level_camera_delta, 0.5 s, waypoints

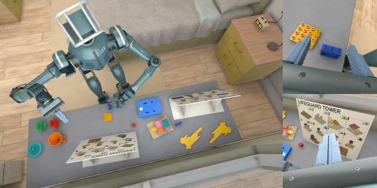R -426 839 175, 56 58 -60, -73 -1 -68, 0. L -263 1178 360, -77 57 -28, -34 0 94, 70. Base. Camera 1256, -2 93 36, 100 2 0

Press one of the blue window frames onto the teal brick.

R500500500500500500505 L491501505500505500500 B500500500
